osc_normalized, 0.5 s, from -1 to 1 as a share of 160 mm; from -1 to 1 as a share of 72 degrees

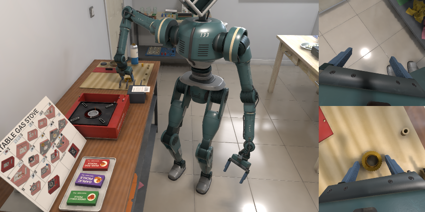R 72 -537 830, -40 -8 -91, -19 98 0, 74. L 224 370 468, 51 -17 -84, -35 -94 -2, 110. Base. Camera 1327 548 1618, -71 -46 -53, -54 84 -1

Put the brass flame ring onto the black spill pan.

[0.001, 0.000, -0.003, 0.000, 0.000, 0.000, 0.44, 0.000, 0.000, 0.000, 0.000, 0.000, 0.000, -1.00, 0.000, 0.000, 0.000]
